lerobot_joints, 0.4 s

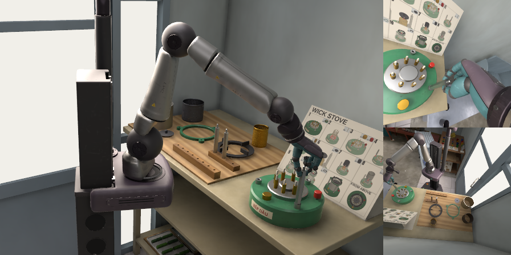R joints 26 16 -2 103 28 31 -44, 530 -183 197, -1 0 -100, 100 -9 -1, 2, tips 12 34 124, 21 58 126, 6 44 66, -10 40 59, -21 41 53. Torso joints 616. Base. Camera -98 -1204 776, 23 90 -37, 97 -22 6
{"j1.pos": 26.1, "j2.pos": 15.7, "j3.pos": -2.2, "j4.pos": 102.6, "j5.pos": 28.4, "j6.pos": 30.5, "j7.pos": -43.7, "grip.pos": 2, "thumb_x.pos": 11.9, "thumb_y.pos": 34.1, "thumb_z.pos": 123.7, "index_x.pos": 20.6, "index_y.pos": 58.1, "index_z.pos": 125.7, "middle_x.pos": 6.4, "middle_y.pos": 43.9, "middle_z.pos": 65.6, "ring_x.pos": -9.6, "ring_y.pos": 40.2, "ring_z.pos": 58.6, "little_x.pos": -21.4, "little_y.pos": 40.5, "little_z.pos": 53.4, "t1.pos": 616.2, "forward.pos": 0.0, "left.pos": 0.0, "turn_left.pos": 0.0}

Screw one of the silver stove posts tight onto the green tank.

{"j1.pos": -9.4, "j2.pos": 16.2, "j3.pos": -32.0, "j4.pos": 104.6, "j5.pos": -9.7, "j6.pos": 27.4, "j7.pos": 28.8, "grip.pos": 0, "thumb_x.pos": 21.3, "thumb_y.pos": 53.1, "thumb_z.pos": 116.8, "index_x.pos": 19.6, "index_y.pos": 38.2, "index_z.pos": 117.5, "middle_x.pos": 6.5, "middle_y.pos": 45.0, "middle_z.pos": 62.6, "ring_x.pos": -10.6, "ring_y.pos": 41.8, "ring_z.pos": 56.5, "little_x.pos": -21.6, "little_y.pos": 42.0, "little_z.pos": 50.7, "t1.pos": 616.2, "forward.pos": -0.1, "left.pos": 0.2, "turn_left.pos": 0.0}
